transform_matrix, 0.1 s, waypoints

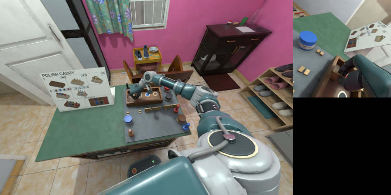R 557 -116 75, 1 5 -100, 26 97 5, 1, tips 14 39 124, 23 55 125, 6 55 125, -10 43 55, -22 42 51. Base. Head -22 55. Camera 121 -31 701, 53 -21 -82, -38 -93 0
matrix: -0.967 0.256 0.011 0.557 0.256 0.966 0.045 -0.116 0.001 0.047 -0.999 0.075; gripper: 0.001; thumb: 0.014 0.039 0.124; index: 0.023 0.055 0.125; middle: 0.006 0.055 0.125; ring: -0.010 0.043 0.055; little: -0.022 0.042 0.051
base: 0.000 0.000 0.000
head: -0.385 0.960

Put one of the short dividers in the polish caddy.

matrix: -0.967 0.255 0.015 0.556 0.256 0.966 0.043 -0.115 -0.003 0.046 -0.999 0.066; gripper: 0.000; thumb: 0.015 0.050 0.120; index: 0.022 0.049 0.123; middle: 0.006 0.050 0.124; ring: -0.011 0.044 0.055; little: -0.021 0.042 0.051
base: 0.000 -0.001 -0.001
head: -0.383 0.960
